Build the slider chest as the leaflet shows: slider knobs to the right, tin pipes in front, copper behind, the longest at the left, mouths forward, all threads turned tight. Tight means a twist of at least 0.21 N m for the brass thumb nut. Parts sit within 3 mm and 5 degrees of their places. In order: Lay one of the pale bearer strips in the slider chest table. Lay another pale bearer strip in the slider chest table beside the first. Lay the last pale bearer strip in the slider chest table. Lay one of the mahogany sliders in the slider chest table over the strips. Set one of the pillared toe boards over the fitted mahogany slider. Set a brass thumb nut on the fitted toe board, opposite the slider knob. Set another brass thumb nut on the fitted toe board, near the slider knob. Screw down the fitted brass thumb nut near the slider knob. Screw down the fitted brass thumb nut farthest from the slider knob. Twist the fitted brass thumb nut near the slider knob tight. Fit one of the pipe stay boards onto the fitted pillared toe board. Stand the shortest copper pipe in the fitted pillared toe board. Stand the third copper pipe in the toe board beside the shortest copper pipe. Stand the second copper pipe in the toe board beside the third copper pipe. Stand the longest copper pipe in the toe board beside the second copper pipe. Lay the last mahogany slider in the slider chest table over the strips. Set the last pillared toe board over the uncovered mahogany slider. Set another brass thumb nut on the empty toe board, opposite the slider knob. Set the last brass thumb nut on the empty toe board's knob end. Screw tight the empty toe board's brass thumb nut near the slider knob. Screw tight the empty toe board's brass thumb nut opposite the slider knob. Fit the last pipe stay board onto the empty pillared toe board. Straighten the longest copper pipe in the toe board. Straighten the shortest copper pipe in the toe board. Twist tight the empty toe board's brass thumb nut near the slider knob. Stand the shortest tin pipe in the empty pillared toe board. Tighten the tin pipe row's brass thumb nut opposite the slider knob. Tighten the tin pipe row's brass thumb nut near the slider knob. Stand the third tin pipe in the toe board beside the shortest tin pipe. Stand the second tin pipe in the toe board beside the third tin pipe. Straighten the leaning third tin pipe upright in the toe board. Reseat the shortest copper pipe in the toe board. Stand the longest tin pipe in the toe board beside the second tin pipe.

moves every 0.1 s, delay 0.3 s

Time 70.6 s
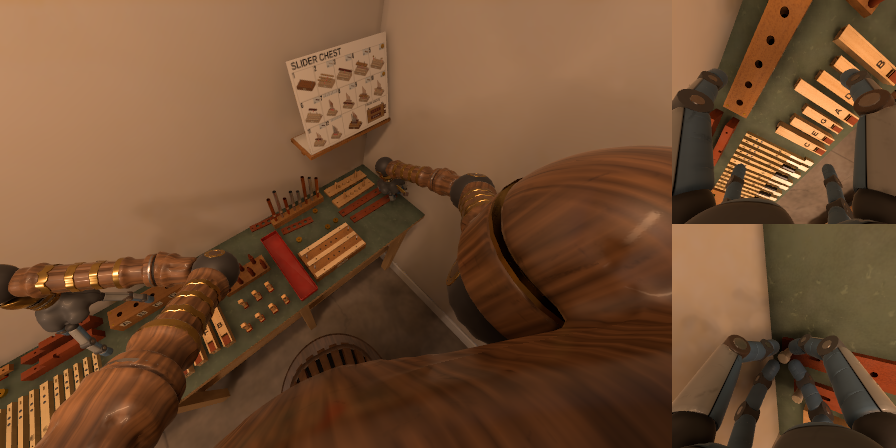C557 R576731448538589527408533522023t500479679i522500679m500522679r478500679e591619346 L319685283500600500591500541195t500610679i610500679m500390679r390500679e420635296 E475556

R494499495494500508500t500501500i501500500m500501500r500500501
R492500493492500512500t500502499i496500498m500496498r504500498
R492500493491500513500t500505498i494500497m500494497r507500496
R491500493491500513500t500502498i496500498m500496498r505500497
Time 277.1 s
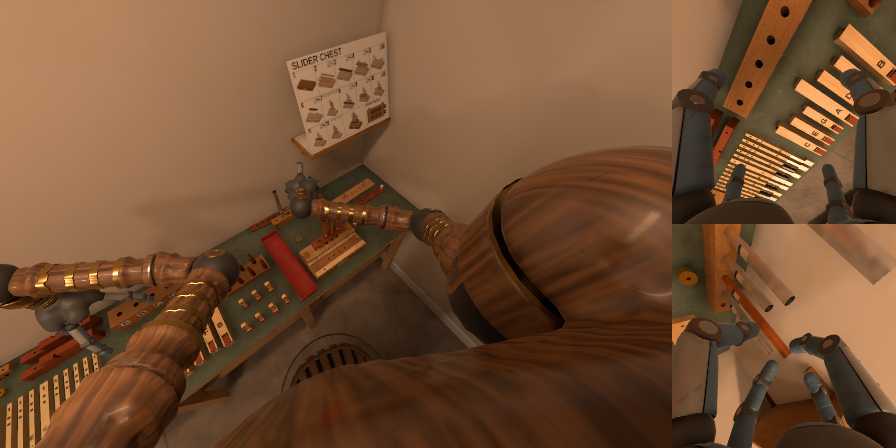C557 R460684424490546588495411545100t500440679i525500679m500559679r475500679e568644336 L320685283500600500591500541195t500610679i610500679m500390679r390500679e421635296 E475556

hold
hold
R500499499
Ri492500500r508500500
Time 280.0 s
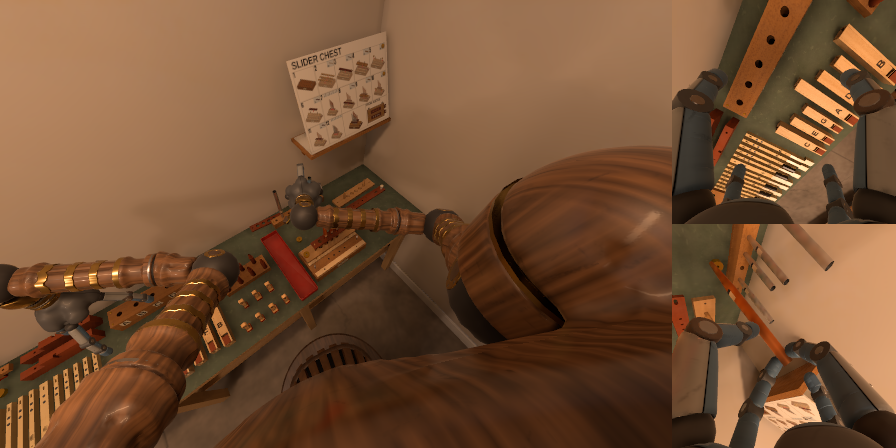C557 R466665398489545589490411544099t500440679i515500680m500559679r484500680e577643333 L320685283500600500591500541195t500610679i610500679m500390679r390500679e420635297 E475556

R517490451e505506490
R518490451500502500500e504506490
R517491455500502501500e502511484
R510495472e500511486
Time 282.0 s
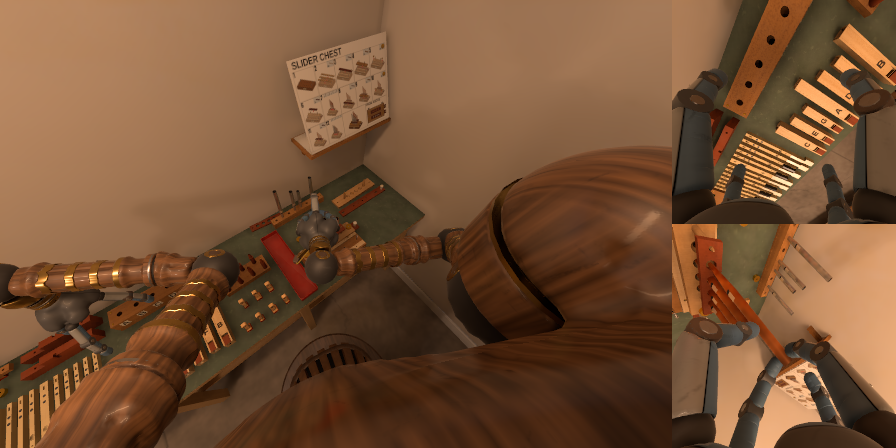C557 R479662360490544589494410544099t500440679i515500680m500559679r484500680e586649321 L320685284500600500591500541195t500610679i610500679m500390679r390500679e420635297 E475556

R501511499
R501506499
R500503499
R500501499
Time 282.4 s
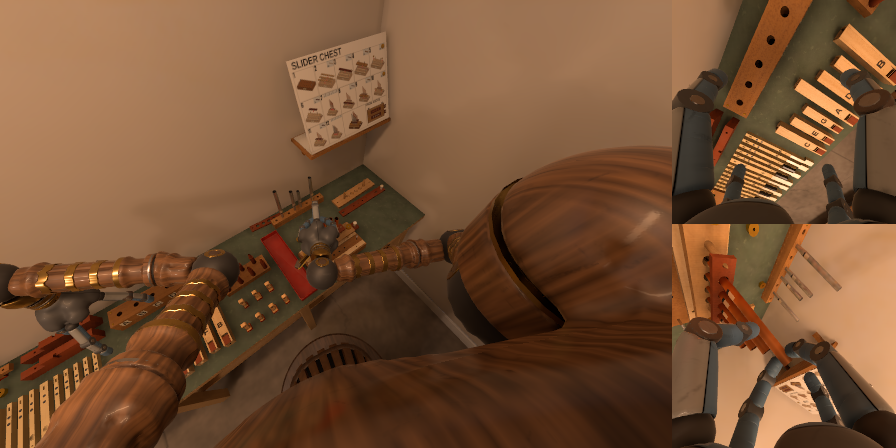C557 R479671360490544589494410544099t500440679i515500680m500559679r484500680e587650320 L320685284500600500591500541195t500610679i610500679m500390679r390500679e420635297 E475556

R500501499
hold
hold
hold
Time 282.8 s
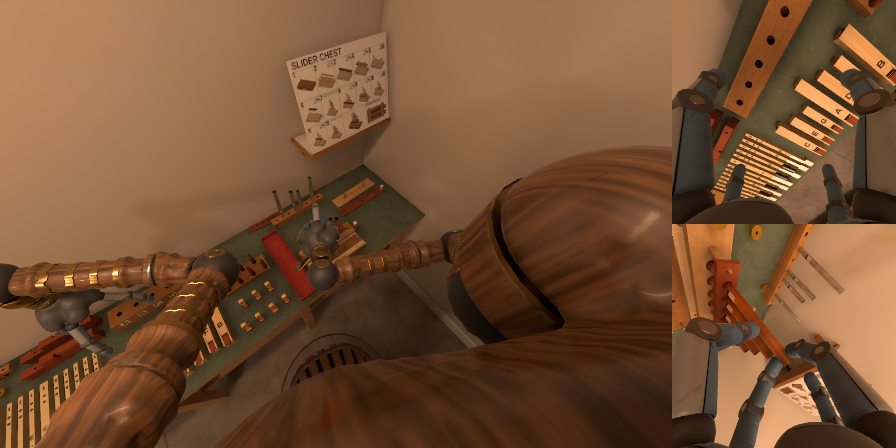C557 R479674360489544589494410544099t500440679i515501680m500559679r484501680e588650320 L320685284500600500591500541195t500610679i610500679m500390679r390500679e420635297 E475556

Ri508500501r492500501
hold
Rr492500501
Ri508499500r495499500
Ri504499499r498499499
Ri502499499r500499498
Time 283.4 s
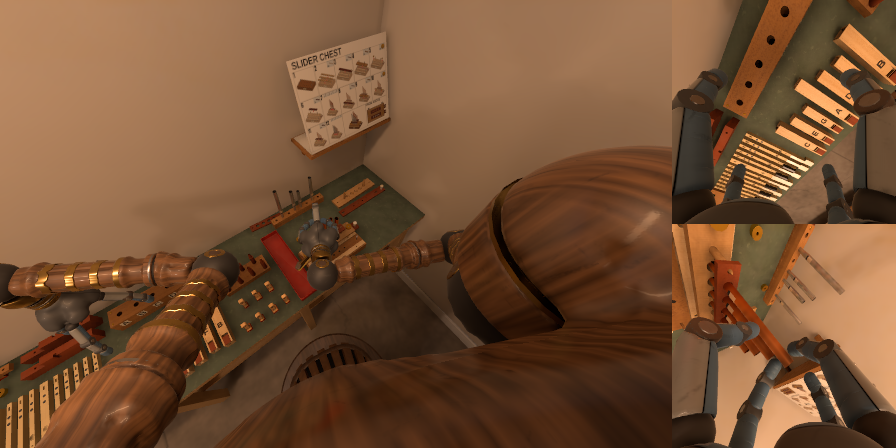C557 R479674360489545589494411544099t500440679i521501680m500559679r478501681e588650320 L320685284500600500591500541195t500610679i610500679m500390679r390500679e420635297 E475556

hold
hold
hold
hold
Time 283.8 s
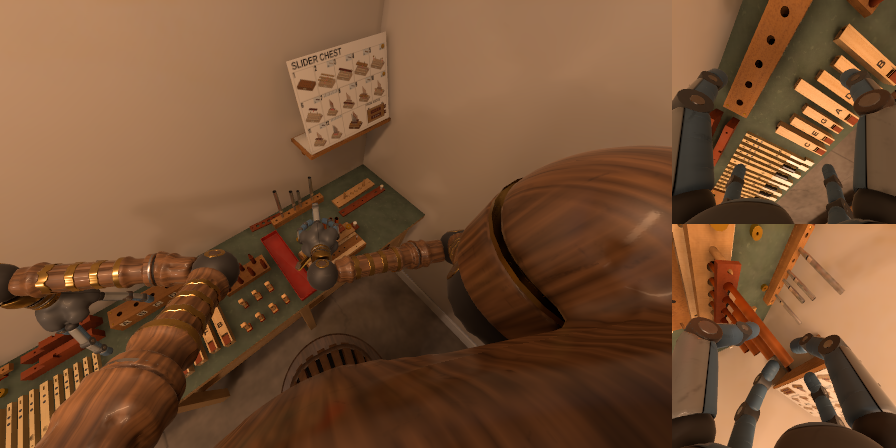C557 R479674360489545589494411544099t500440679i525500680m500559679r475501680e588650320 L320685284500600500591500541195t500610679i610500679m500390679r390500679e420635297 E475556

R501488499t500503500i499500499m500497500
R503477499498500500500t500508500m500491500
R509475500493501499500t500512500m500488500
R518479503488502497500t500512500m500488500
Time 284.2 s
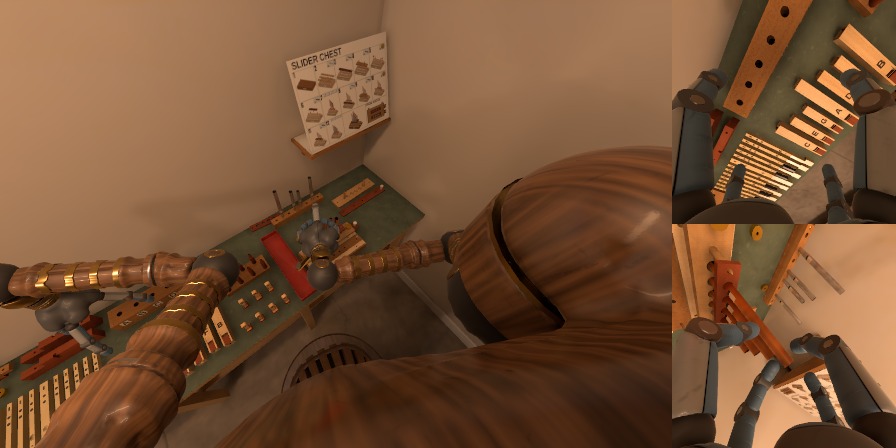C557 R479674360489545589494411544100t500440679i525500679m500559679r476500679e588650320 L320685284500600500591500541195t500610679i610500679m500390679r390500679e420635297 E475556

R528486513486502495500t500512500m500487500e515494498
R535495524487502495500t500512500m500487500e524489497
R538503532488502495500t500512500m500487500e528487495
R539507535489503496500t500512500m500487500e527486494
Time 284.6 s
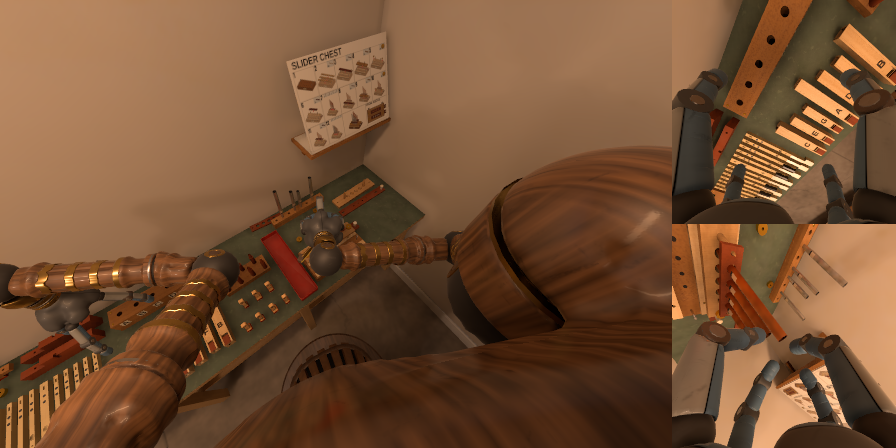C557 R483665361491554584493416553078t500451679i524500679m500549679r476500679e589650319 L320685284500600500591500541195t500610679i610500679m500390679r390500679e420635297 E475556

R537510537490502496500t500512500m500487500
R535514537492502496500t500503499i495500499m500495498r505500498
R533516537493502496500t500512494i481500490m500481490r519500490
R532518538493502496500t500504500i500500501m500496499r500499500
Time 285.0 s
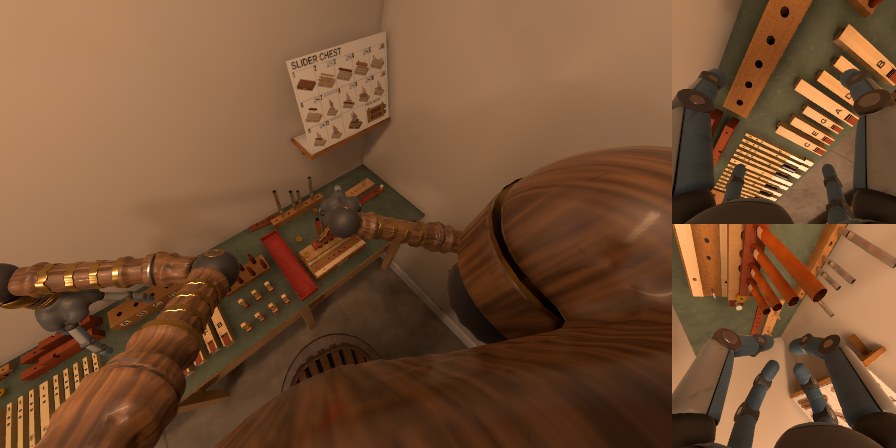C557 R501666375499571571489429570044t500468679i524500679m500532680r476500679e601644317 L319685284500600500591500541195t500610679i610500679m500390679r390500679e420635297 E475556

R530520539493501497500t500508497i493500496m500489496r508500496e511487504
R529522538493501497500t500513493i485500490m500482490r515500490e508487507
R528522538493502497500t500497501i506500502m500505502r494500502e503490509
R526523538494502497500t500501500i499500500m500499500r501500500e500492511
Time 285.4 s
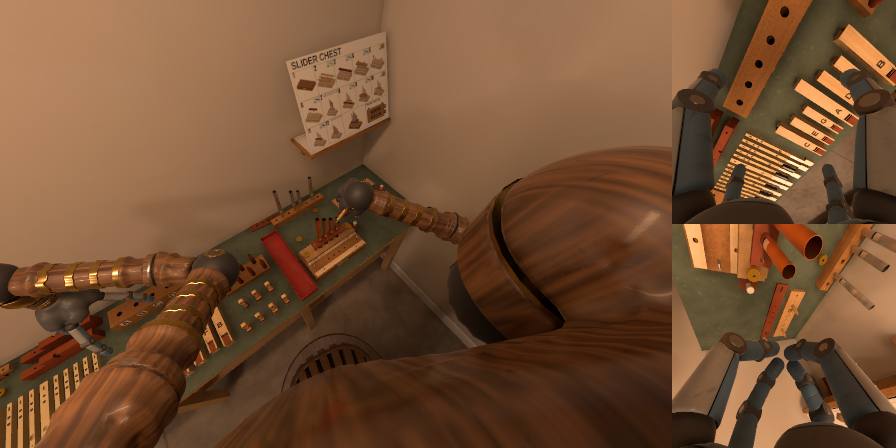C557 R516675392505578562487439578023t500478677i515500675m500520675r485500675e609639315 L319685284500600500591500541195t500610679i610500679m500390679r390500679e420635297 E475556

R525525538494501497500t500491506i514501507m500511507r486501507e497492513
R524526539494501497500t500497501i504500502m500503502r496500502e495492515
R523526539494501498500t500503499i496500498m500495498r504500498e491492517
R522527538494501498500t500499501i505500502m500503502r495500502e488493519
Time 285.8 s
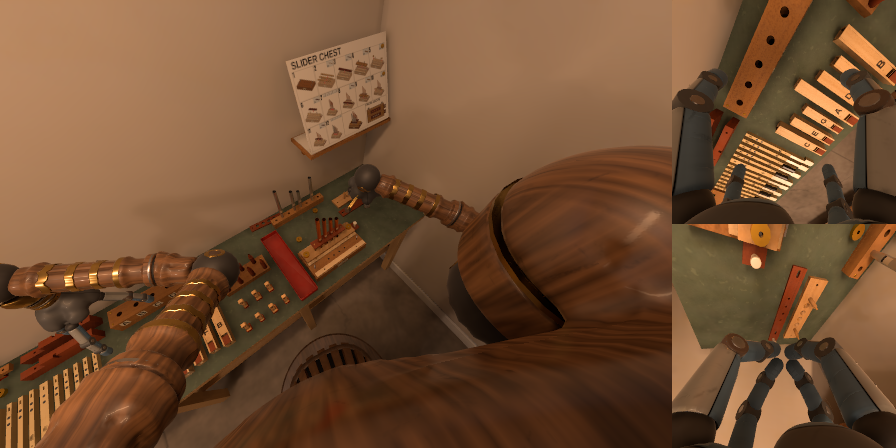C557 R529686409510584553486448585017t500480676i514500674m500517674r486500674e611634318 L319685283500600500591500541195t500610679i610500679m500390679r390500679e420635297 E475556

R522527538494501497500r494500503e485493521
R521528538495501497500e482493523
R521528538495501497500e479492525
R522527538494501497500e475491526
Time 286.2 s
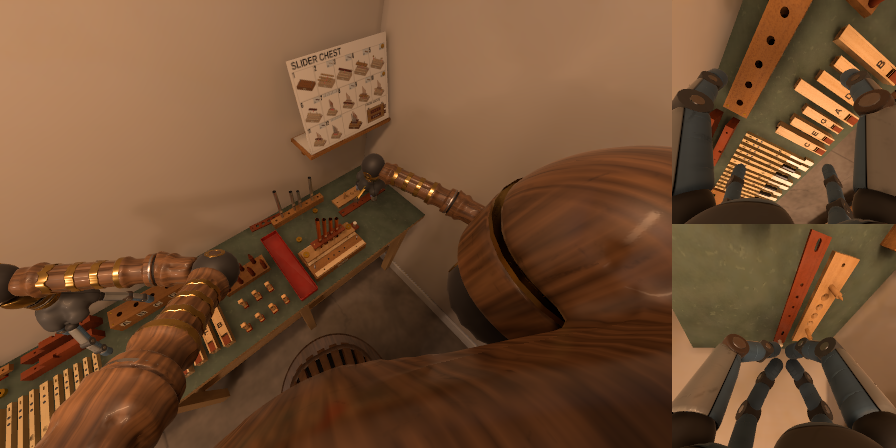C557 R540698426514589544486458590020t500479677i518500676m500519676r482500676e608630325 L319685283500600500591500541195t500610679i610500679m500390679r390500679e420635297 E475556

R523526538494501497500e471490528
R523525538495501497500e467490529
R521522534496500497500e465491527
R518519530496500498500
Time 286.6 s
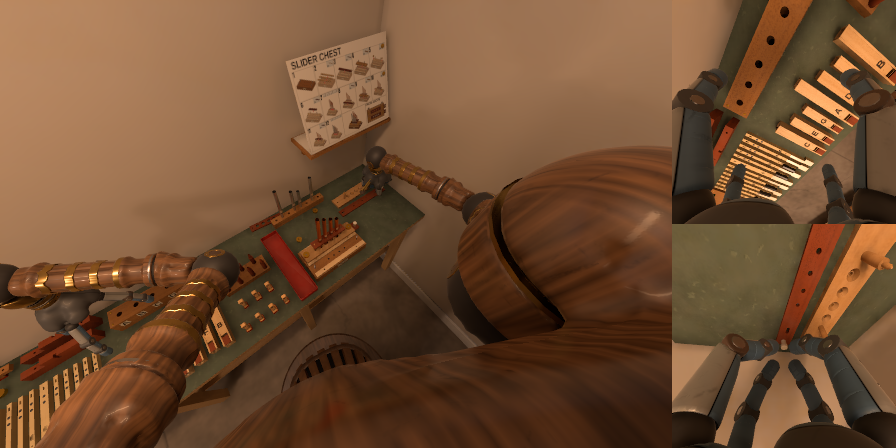C557 R550711443519592534487468594027t500476679i524500678m500523679r477500679e600627335 L319685283500600500591500541195t500610679i610500679m500390679r390500679e420635296 E475556

R515514523497501498500
R507507511
hold
hold
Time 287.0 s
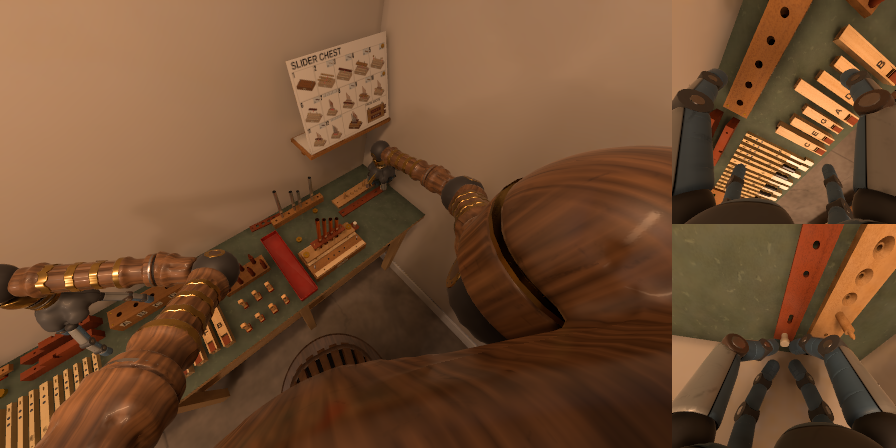C557 R560721458522594526487476596027t500476679i524500678m500523679r477500679e586622346 L320685283500600500591500541195t500610679i610500679m500390679r390500679e420635296 E475556

hold
hold
hold
R498498499
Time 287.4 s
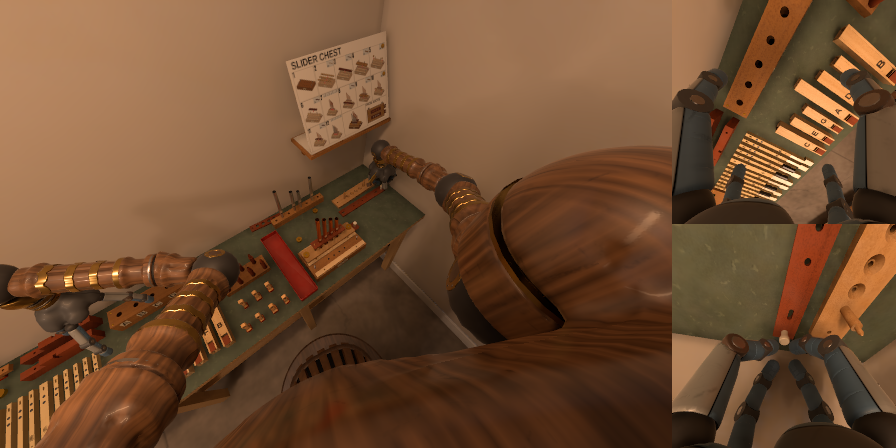C557 R561723459523594526488477596027t500476679i524500678m500523679r477500679e582622349 L320685283500600500591500541195t500610679i610500679m500390679r390500679e420635296 E475556

hold
hold
hold
R500506498
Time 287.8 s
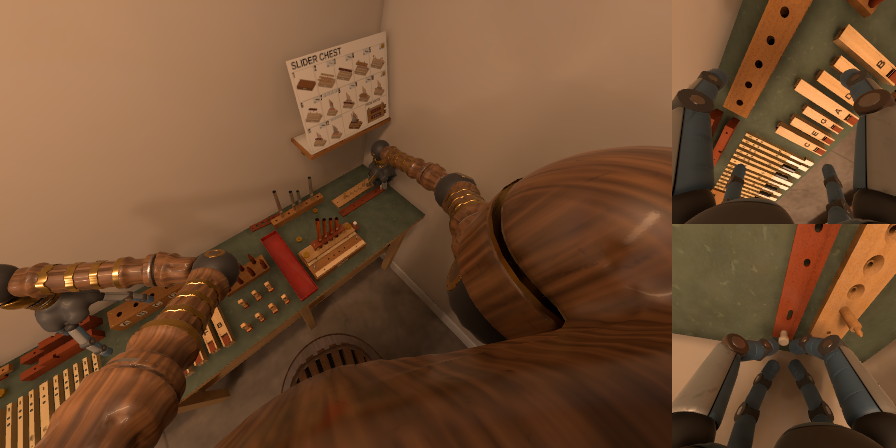C557 R561723459523594526487476596027t500476679i524500678m500523679r477500679e582622349 L320685283500600500591500541195t500610679i610500679m500390679r390500679e420635296 E475556

R500512498500499500500
R499513498
R499511499
R499510498
R500509498
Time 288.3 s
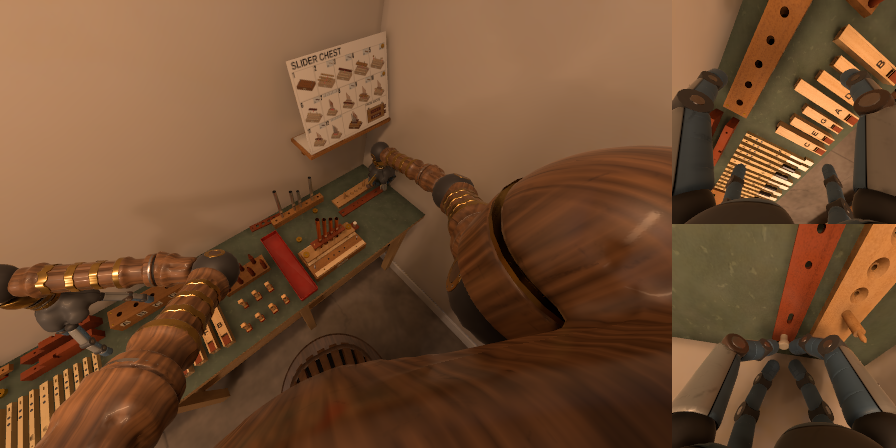C557 R561725459523594526487477596027t500476679i524500678m500523679r477500679e580623349 L320685283500600500591500541195t500610679i610500679m500390679r390500679e420635296 E475556

R500505498
hold
hold
hold
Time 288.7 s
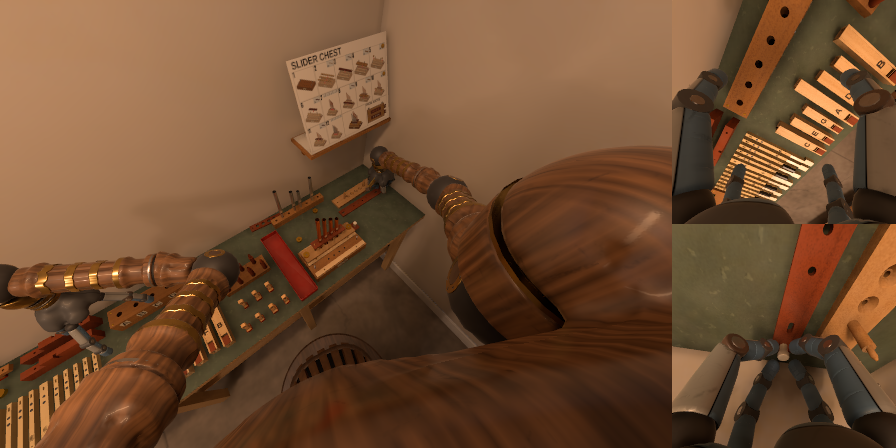C557 R561731459523594526487477596027t500476679i524500678m500523679r477500679e577624349 L320685283500600500591500541195t500610679i610500679m500390679r390500679e420635296 E475556

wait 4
R500497498t500504500i496500500m500496500r505500500
hold
Rt500504500i495500500
Rt500506497i491500496m500490495r509500495
Rt500501500i499500500m500499500r501500500
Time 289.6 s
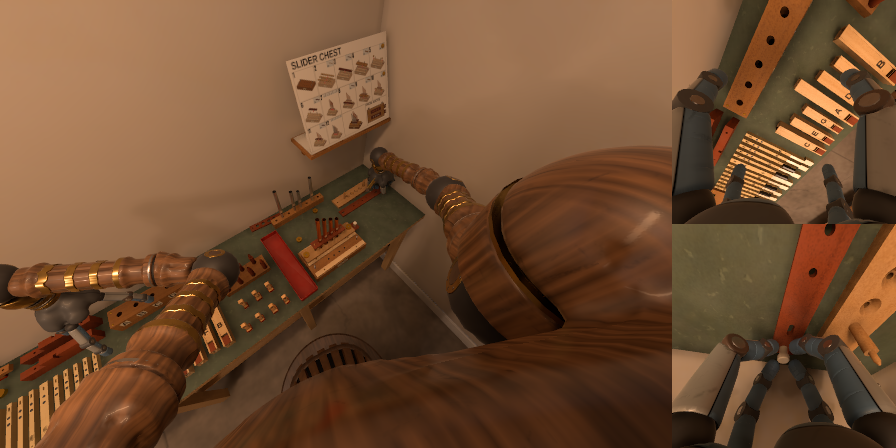C557 R561731459523594526487476596026t500477679i523500679m500523679r477500679e576625349 L320685283500600500591500541195t500610679i610500679m500390679r390500679e420635296 E475556

Rt500503498i494500497m500493497r507500497
R496499496499500501500t500506497i490500495m500490495r511500495
R491499492497500504500t500508496i488500493m500488493r513500493
R487499488495500507500t500506497i490500494m500490494r511500494
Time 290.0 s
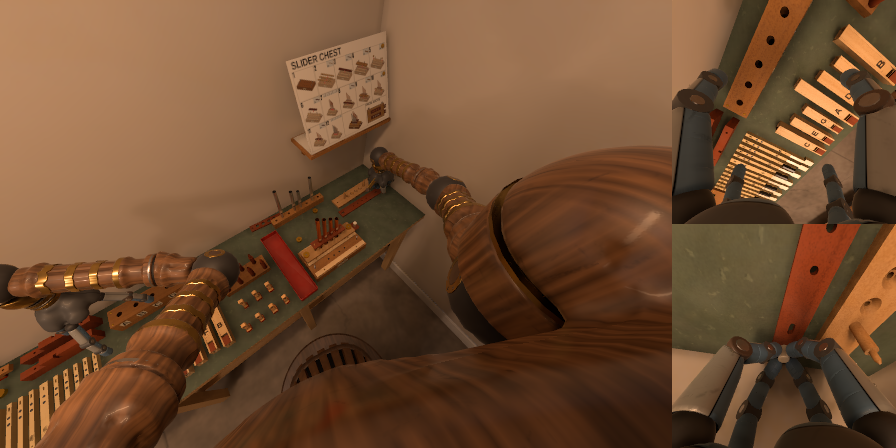C557 R561731459523594526487476596015t500482677i518500678m500517678r483500678e577625349 L320685283500600500591500541195t500610679i610500679m500390679r390500679e420635296 E475556

R486499487494500508500i491500495m499491495
R485500487494500507500t500504498i492500496m499492496r509500495e494497504
R485500488494500507500i493500496
R486500488494500508500m500493496
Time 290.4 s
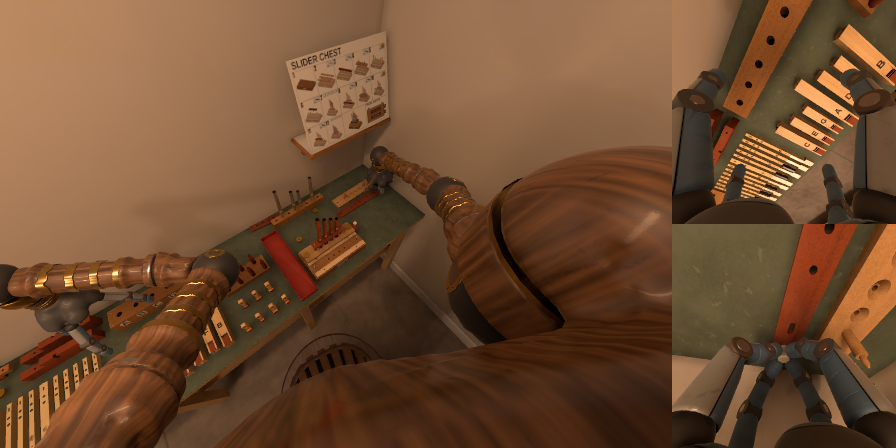C557 R557732457517596522488480597013t500483677i516500677m500516677r484500677e577625349 L320685283500600500591500541195t500610679i610500679m500390679r390500679e420635296 E475556

R486501487494500508500i493500497r508501496
R485501487494500507500m500493497
R485502486494500507500
R488502489495500506500
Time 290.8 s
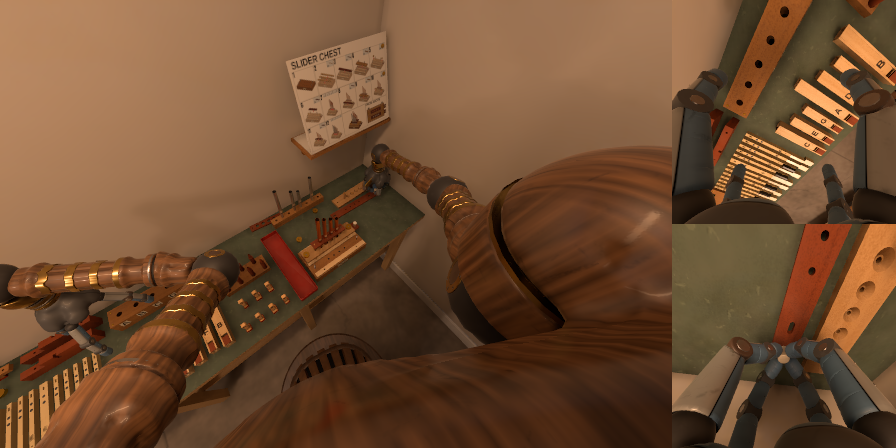C557 R551732452507599514490487599013t500483677i516500677m500516677r484500677e577625349 L320685283500600500591500541195t500610679i610500679m500390679r390500679e420635296 E475556

R494501493t500503498r507500496
Ri494500497m499494497r506500497
Rt500503499
hold
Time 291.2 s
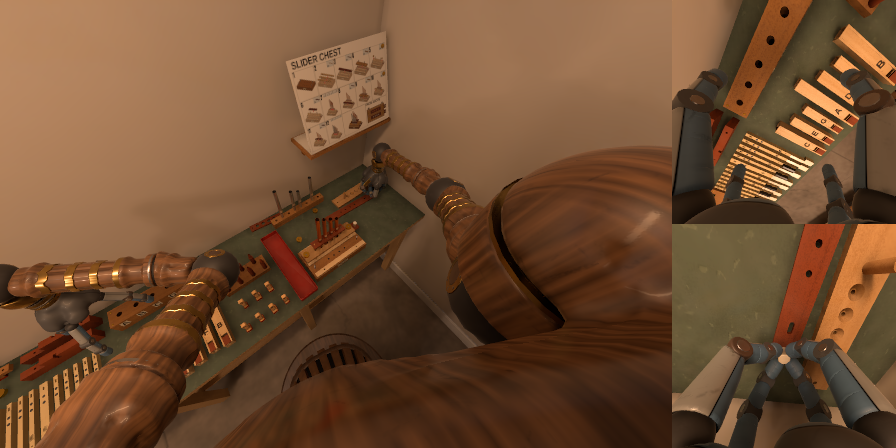C557 R545732448497600506491494599013t500483677i516500677m501516677r484500677e576626349 L320685283500600500591500541195t500610679i610500679m500390679r390500679e420635296 E475556

Rt500510494i483500489m499483489r517500490
Rt500520487i469500478m500469478r531500479
Rt500527481i461500468m500461468r539500469
R499501498
R499498498m499462469
R500493498
R501484498r538499470
R500472498
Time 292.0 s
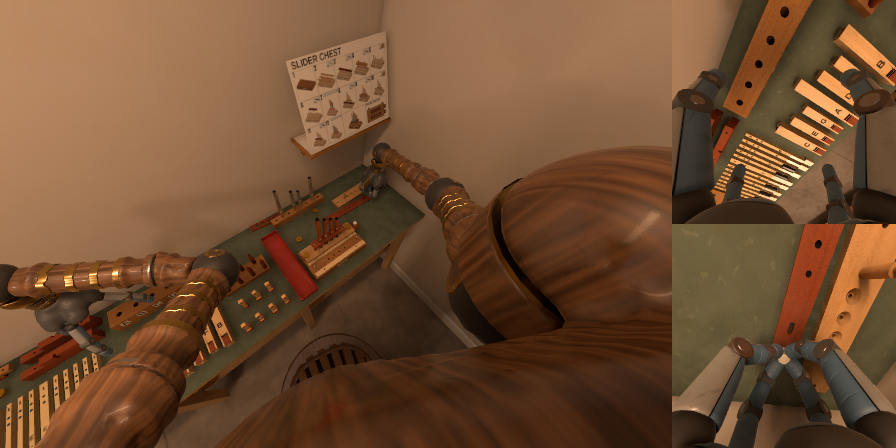C557 R544732447496600505491494599010t500485676i515500676m501515676r486500676e576626349 L320685283500600500591500541195t500610679i610500679m500390679r390500679e420635296 E475556

R500473498
R500485499
hold
hold
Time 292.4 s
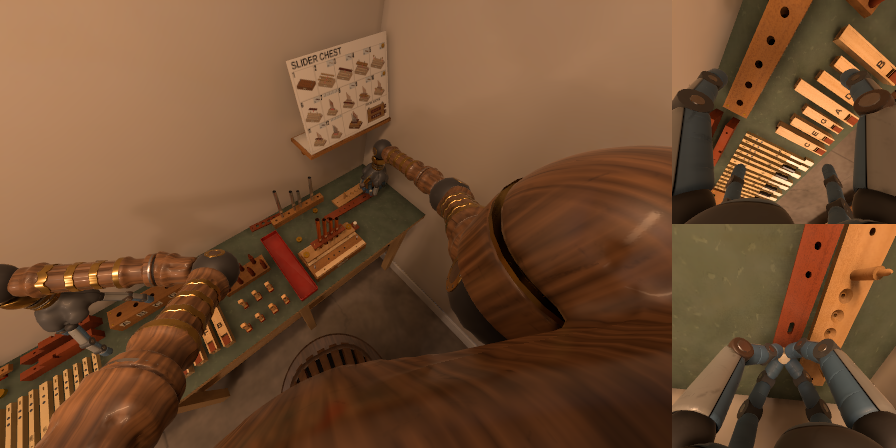C557 R544726447496600505491494599010t500485676i515500676m501515676r486500676e580625347 L320685283500600500591500541195t500610679i610500679m500390679r390500679e420635296 E475556

hold
R500498498
R503495496
R515483490499498501500e517495495
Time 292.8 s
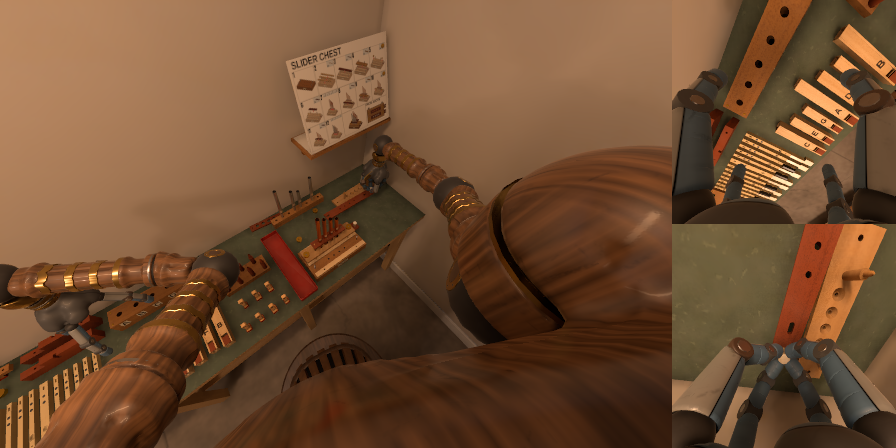C557 R544722447496600505491494599010t500485676i515500676m501515676r486500676e581624348 L320685283500600500591500541195t500610679i610500679m500390679r390500679e420635296 E475556

R528470482499496502500e535493488
R534463477498495502500e540494482
R531464472498495502500e538495481
R524468467498495502500e535498478
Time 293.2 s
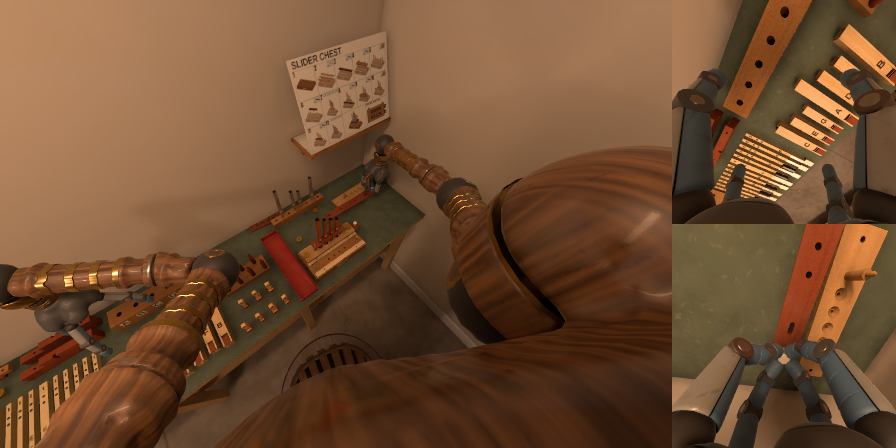C557 R547720445496600505489495599010t500485676i515500676m501515676r486500676e586624346 L320685283500600500591500541195t500610679i610500679m500390679r390500679e420635296 E475556

R515474461497495502500e531501475
R503482455498496501500e525507474
R492489451498497500500e519511473
R482496450e511514475
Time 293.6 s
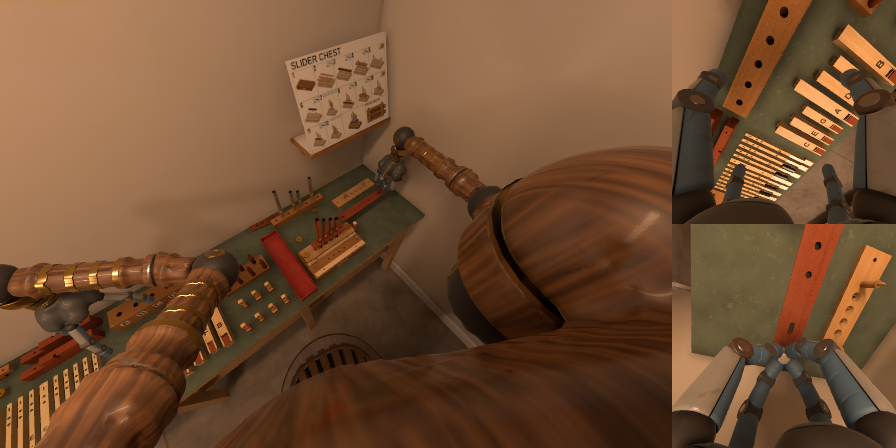C557 R559705434493600504483495598010t500485676i515500676m501515676r486500676e604622335 L319685283500600500591500541195t500610679i610500679m500390679r390500679e420635296 E475556

R475500451499500500500e505516477
R470503453499502499500e500518480
R467505454499502499500e496519483
R465507456500503500500e493519485
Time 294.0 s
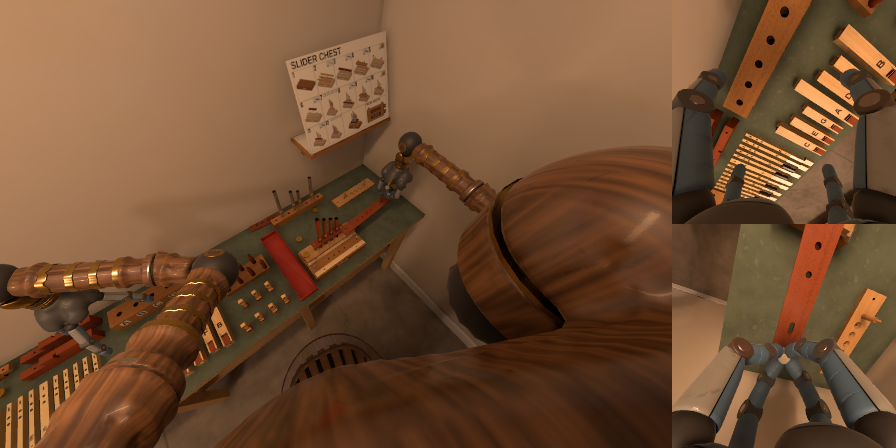C557 R557700414492600502478496598010t500485676i515500676m501515676r486500676e614627322 L319684283500600500591500541195t500610679i610500679m500390679r390500679e420635296 E475556

R464508458500503500500e491518487
R465509459500503499500e488518490
R467511462500504499500e487518491
R476515474500503499500
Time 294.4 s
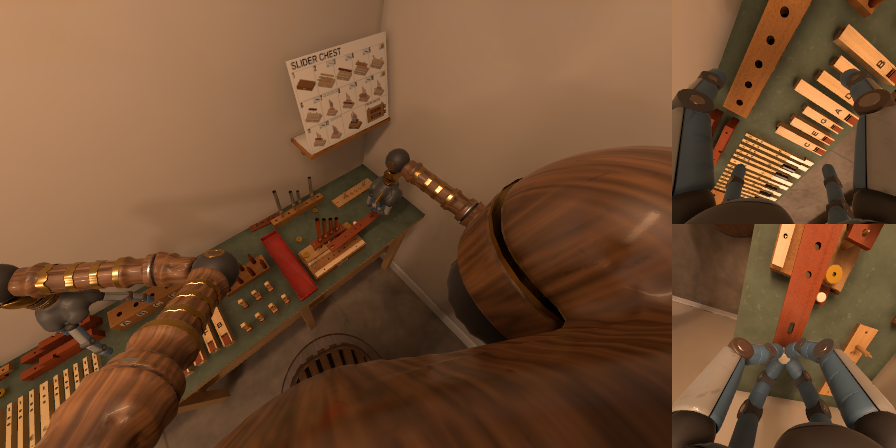C557 R543702395494600504482495598010t500485676i515500676m501515676r486500676e614636312 L319685283500600500591500541195t500610679i610500679m500390679r390500679e420635297 E475556

R487517487
R494511495500501500500
R499503498
hold
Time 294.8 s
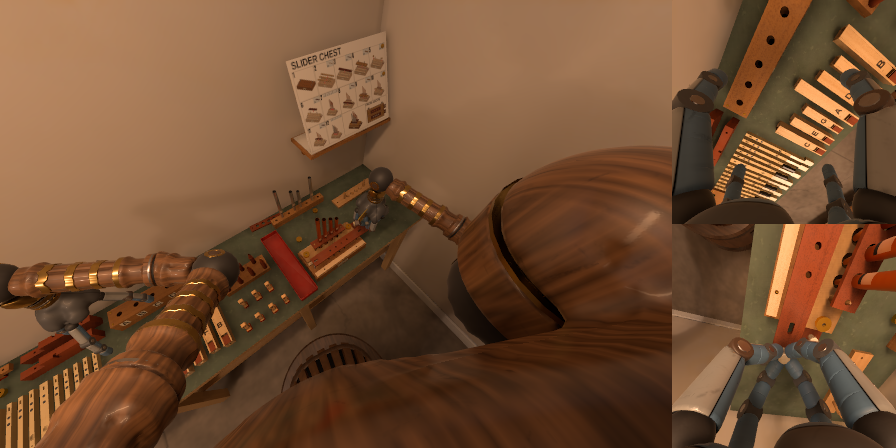C557 R530708381496600505487494599010t500485676i515500676m501515676r486500676e610643307 L320685284500600500591500541195t500610679i610500679m500390679r390500679e420635297 E475556

hold
R500501499498499501500
R500503500498498502500
R500504500
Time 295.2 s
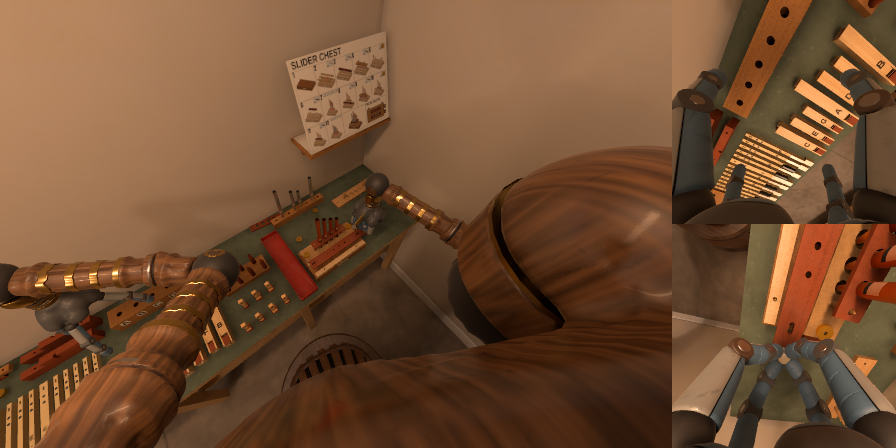C557 R529711380496600505488494599010t500485676i515500676m501515676r486500676e609644306 L319685283500600500591500541195t500610679i610500679m500390679r390500679e420635297 E475556

R500505499
R499507498
R499509499
R500510499
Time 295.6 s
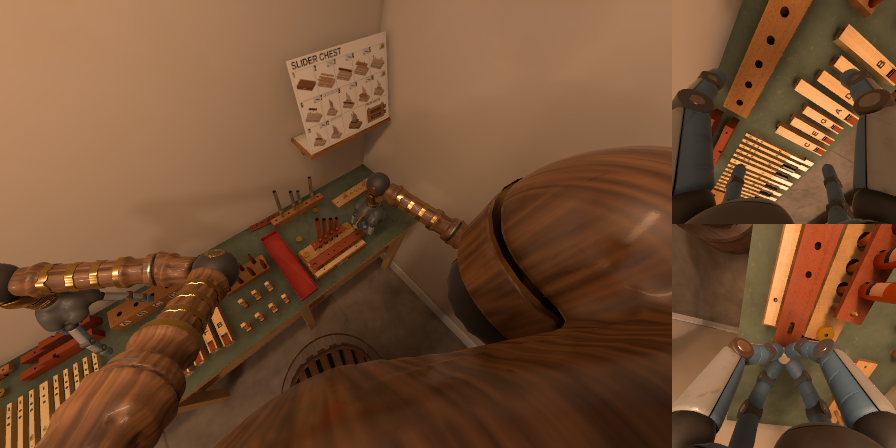C557 R529712380495600503486496599010t500485676i515500676m501515676r486500676e609645306 L319685283500600500591500541195t500610679i610500679m500390679r390500679e420635297 E475556

R500510499t501526481r537499471
R500506499
hold
hold
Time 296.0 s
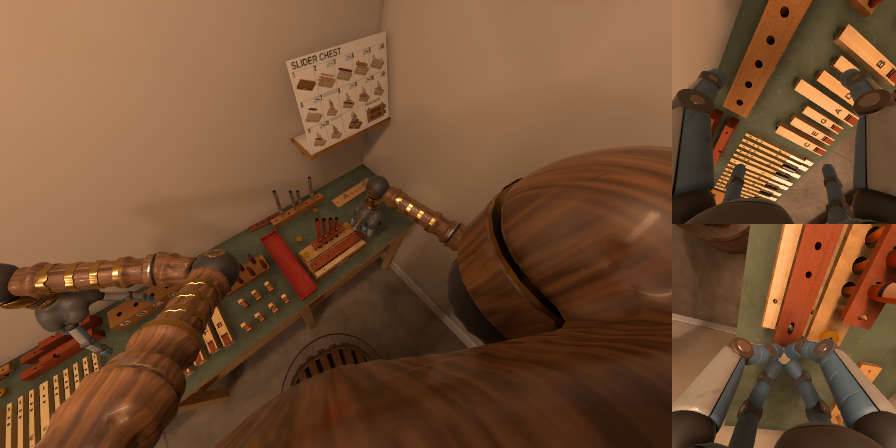C557 R529717380495600503486496599010t500485676i515500676m501515676r486500676e608646305 L319685283500600500591500541195t500610679i610500679m500390679r390500679e420635297 E475556

hold
R500498497503500503500
R501498495507500505500
R502499495507500505500
R501500497504500504500
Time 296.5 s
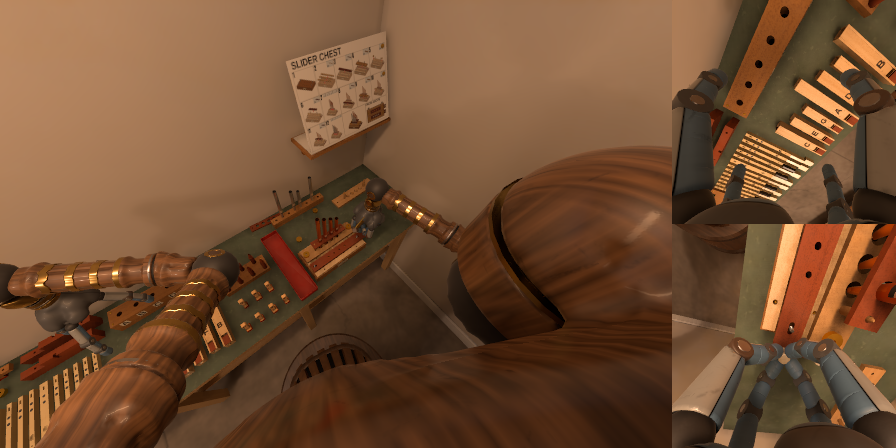C557 R529719380495600503486496599010t500485676i515500676m501515676r486500676e608646304 L319685283500600500591500541195t500610679i610500679m500390679r390500679e420635297 E475556

R500501499
R500502499
R499502499498500498500
R499501500495500496500
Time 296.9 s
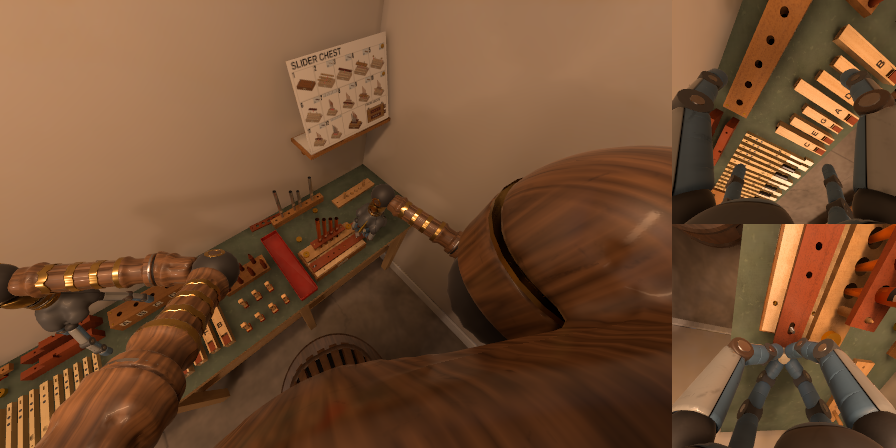C557 R529719379488599512487486598010t500485676i515500676m501515676r486500676e611648296 L319684284500600500591500541195t500610679i610500679m500390679r390500679e420635297 E475556

R498500501494500495500
R498501501494500495500
R498502500
R499502499
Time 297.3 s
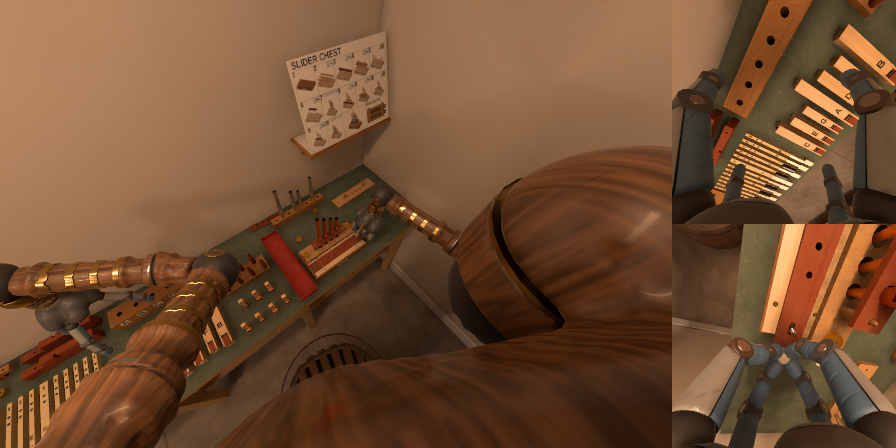C557 R529720379491599509486490599010t500485676i515500676m501515676r486500676e609648299 L319685284500600500591500541195t500610679i610500679m500390679r390500679e420635297 E475556

R500501498
R500500499
hold
R500499499
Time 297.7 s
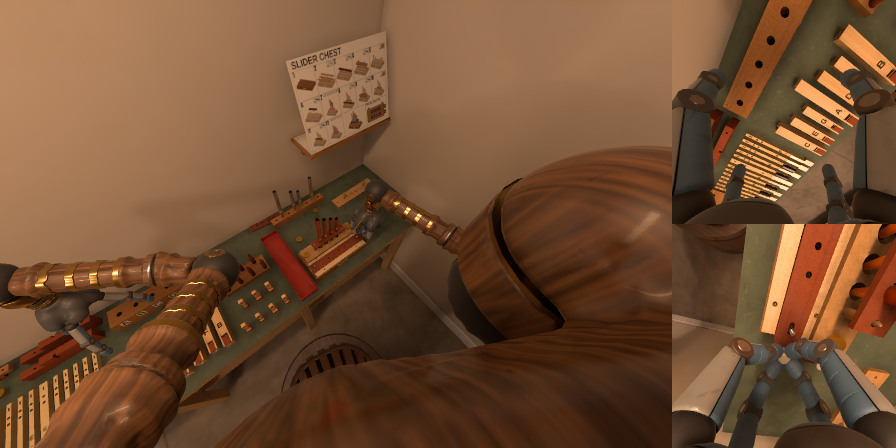C557 R529721379495600503486496599010t500485676i515500676m501515676r486500676e607647304 L320685283500600500591500541195t500610679i610500679m500390679r390500679e420635296 E475556

hold
hold
Rt501514491i479500486m499479487r520500487
Rt500501500i499500500m500499500r501500500
Rt500499500i501500500m500501500r499500500
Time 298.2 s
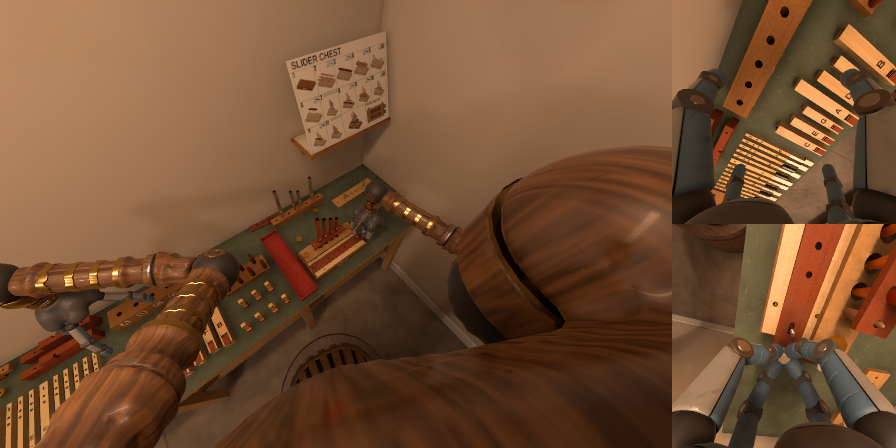C557 R529721379495600503486496599010t500485676i515500676m501515676r486500676e607647304 L319685283500600500591500541195t500610679i610500679m500390679r390500679e420635297 E475556

Rt500499500i501500500m500501500r499500500
Rt500498499i501500499m500501499r499500499
Rt500498499i502500499m500502499r498500499
Rt500497499i503500499m500503499r497500499
Rt500498500
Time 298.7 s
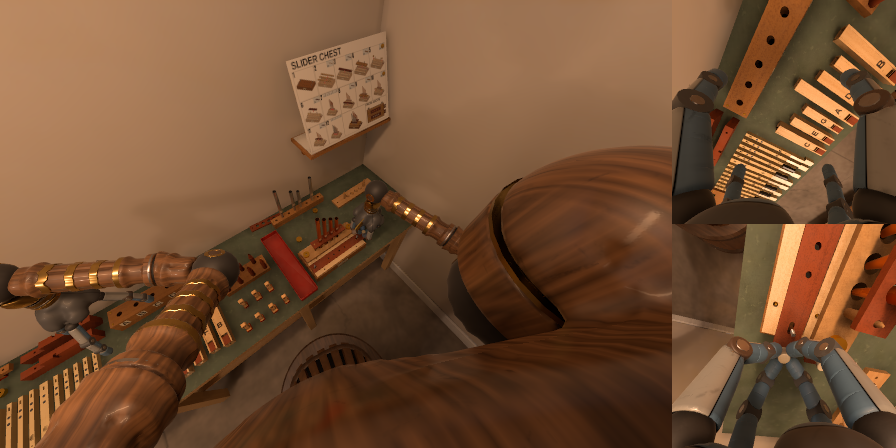C557 R529721379495600503486496599015t500482677i518500677m501517677r483500677e607647304 L319685283500600500591500541195t500610679i610500679m500390679r390500679e420635297 E475556

Rt500497501i503500501m500504501r496500501
Rt500497502i504500502m500504502r495500502
Rt500496502m499504502
Ri503500502m499503502r497500502
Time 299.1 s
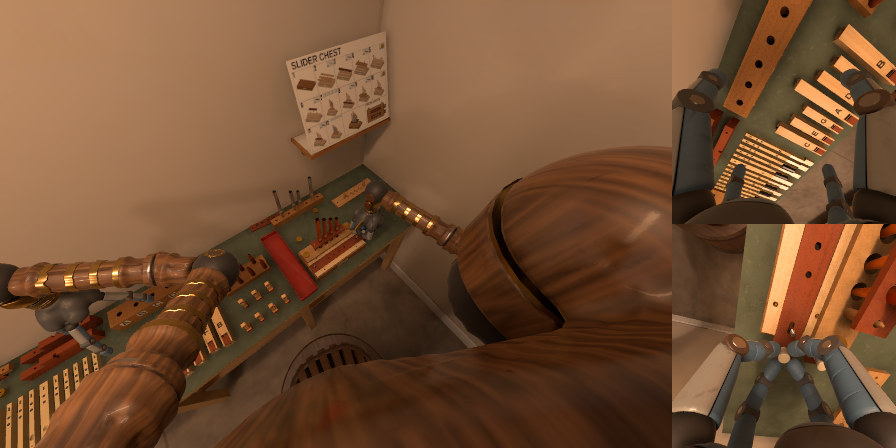C557 R529721379495600503486496599020t500480676i520500676m501520676r481500676e607647304 L319685284500600500591500541195t500610679i610500679m500390679r390500679e420635297 E475556

Ri502500501r498500501
Rm500502501
Rm500501500
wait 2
R500500499
Rt500499500
hold
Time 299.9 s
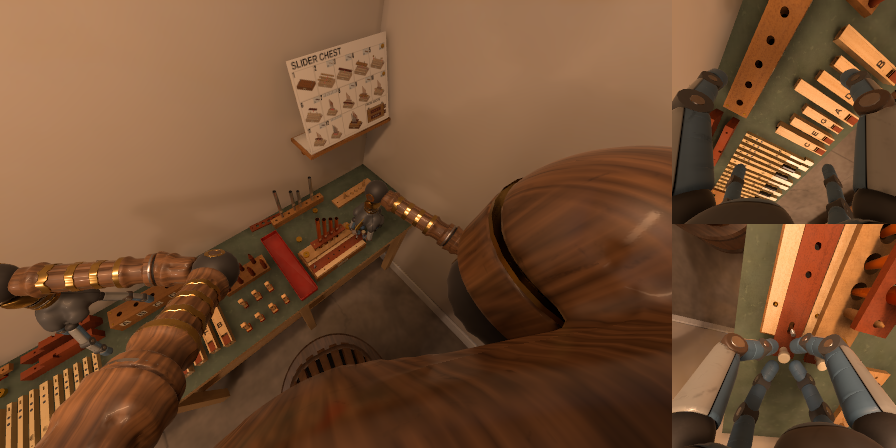C557 R529721379495600503486496599030t500475679i525500679m500525679r475500679e607647304 L319685283500600500591500541195t500610679i610500679m500390679r390500679e420635297 E475556

hold
R499491499
R499481499
R500471499e504491510
R500468499
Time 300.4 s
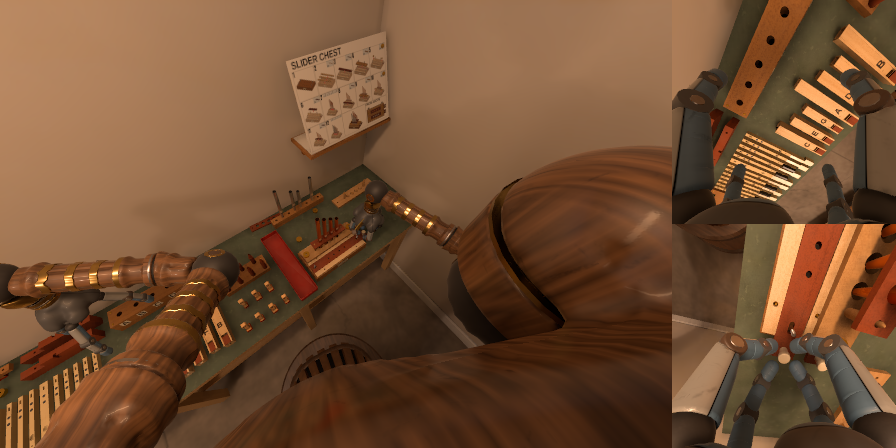C557 R529722380495600503486496599031t500475679i525500679m500525679r475500679e607647304 L319685283500600500591500541195t500610679i610500679m500390679r390500679e420635297 E475556

R500479499
R500492499
hold
hold
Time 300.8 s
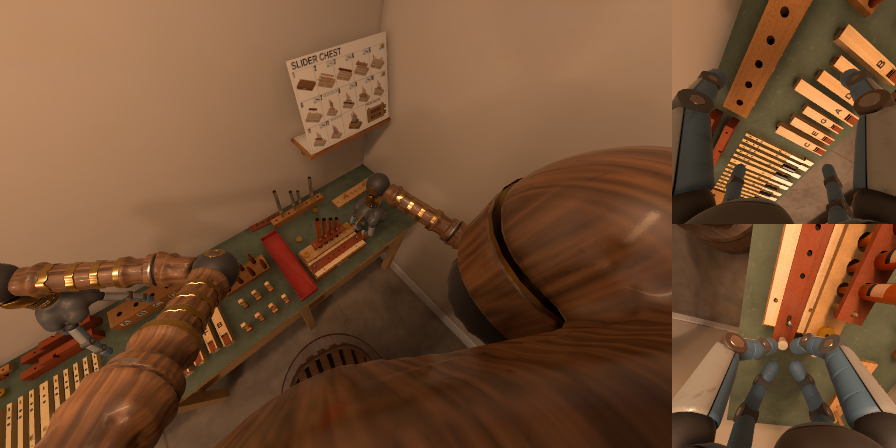C557 R529711380495600504486496599031t500474679i525500679m500525679r475500679e609644306 L319685283500600500591500541195t500610679i610500679m500390679r390500679e420635297 E475556

Rt500487500i497500500m500508499r502500500
Rt500484500
Rt500471506m500519506
Rt500470505i499500500m500518505
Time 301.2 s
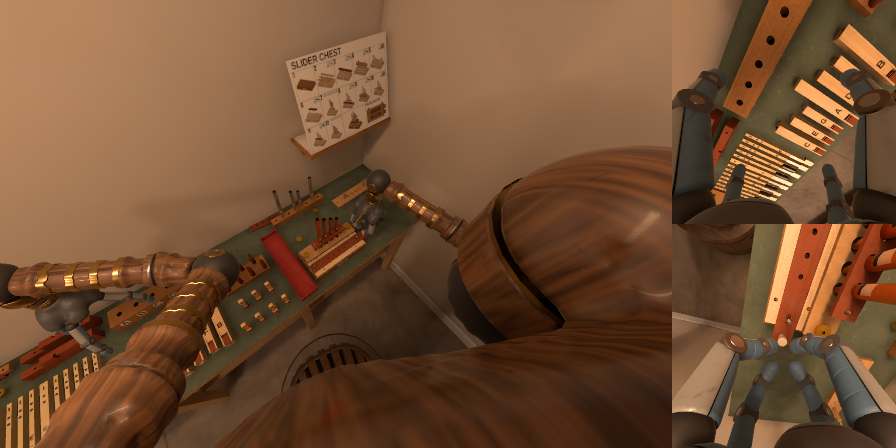C557 R529709380495600503486496599031t500474679i525500679m500525679r475500679e609644306 L319685283500600500591500541195t500610679i610500679m500390679r390500679e420635297 E475556

Rt500470503m500519505
Rt500473499m500518503
Rt500474497m500518502
Rt500475496m500517501
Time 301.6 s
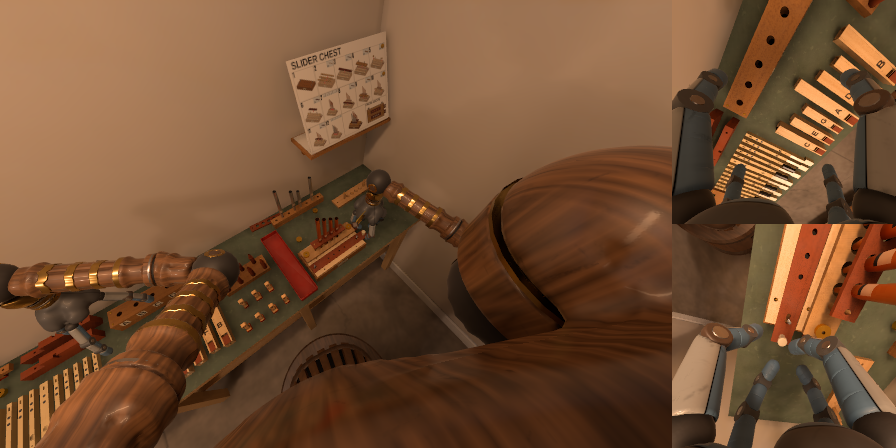C557 R529709380495600503486496599076t500446683i522500679m500541683r477500679e609644306 L319685283500600500591500541195t500610679i610500679m500390679r390500679e420635297 E475556

Rm500515500
Rm500514499
Rm500514498
Rm500513498
